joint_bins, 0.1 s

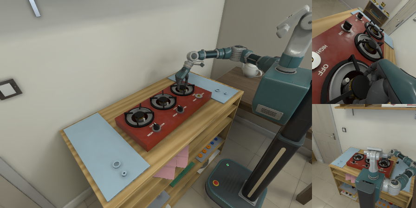R joints 88 30 -89 81 110 -59 -39, 582 26 948, 0 1 -100, 10 99 1, 42, tips 15 7 124, 15 86 125, 6 43 72, -10 40 63, -21 39 57. Torso joints 657. Base. Camera 15 862 1558, 57 -55 -61, -72 -69 -4

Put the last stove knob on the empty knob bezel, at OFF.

131 128 130 128 129 125 130 111 128 128 128 128 128 128 128 128 128 128 128 129 128 128 128 128 128 128 128
